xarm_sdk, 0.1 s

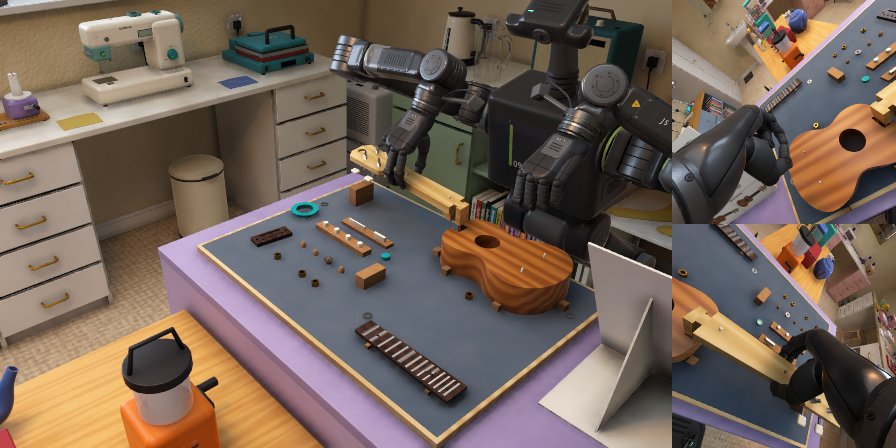R 411 -100 134, -12 -9 -99, 99 0 -12, 35, tips 16 22 124, 23 72 125, 6 71 125, -10 43 56, -22 42 51. L 425 199 183, 0 0 -100, -100 8 0, 0, tips 17 -39 106, 20 -51 107, 6 -44 68, -10 -41 61, -21 -40 55. Base. Camera 1246 668 686, -55 -66 -51, -77 64 -1
right.set_servo_cartesian([411.2, -100.1, 133.8, -173.1, 5.0, 90.4])
right.set_gripper_position(308)
right.move_thumb(15.8, 21.6, 124.1)
right.move_index(23.4, 71.5, 125.3)
right.move_middle(6.1, 71.3, 125.0)
right.move_ring(-10.3, 42.6, 56.0)
right.move_little(-22.1, 42.1, 51.0)
left.set_servo_cartesian([425.2, 199.2, 182.7, -179.9, 0.2, -94.7])
left.set_gripper_position(0)
left.move_thumb(17.3, -39.4, 106.2)
left.move_index(19.9, -50.9, 107.2)
left.move_middle(6.4, -43.7, 68.1)
left.move_ring(-9.5, -41.3, 60.7)
left.move_little(-21.2, -39.8, 55.2)
base.move(0.0, 0.0, 0.0)

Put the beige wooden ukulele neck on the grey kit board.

right.set_servo_cartesian([411.2, -100.2, 133.1, -173.1, 5.0, 90.4])
right.set_gripper_position(180)
right.move_thumb(18.3, 49.6, 115.2)
right.move_index(22.6, 57.4, 121.9)
right.move_middle(6.2, 57.9, 120.5)
right.move_ring(-10.6, 42.1, 55.9)
right.move_little(-21.6, 41.7, 51.2)
left.set_servo_cartesian([425.2, 199.1, 182.7, -179.9, 0.2, -94.7])
left.move_thumb(17.3, -40.3, 104.9)
left.move_index(20.3, -49.0, 106.0)
left.move_middle(6.3, -43.7, 68.0)
left.move_ring(-9.6, -41.4, 60.8)
left.move_little(-20.7, -40.0, 55.9)
base.move(-0.1, 0.0, 0.0)
